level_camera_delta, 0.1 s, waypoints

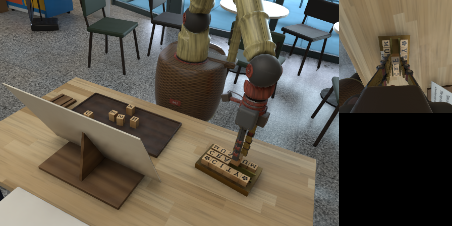R 256 570 604, 0 100 0, -58 0 -81, 25. Base. Camera 668, 4 59 81, 100 -7 0

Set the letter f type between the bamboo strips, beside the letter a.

R498501501500501500475 B500501501
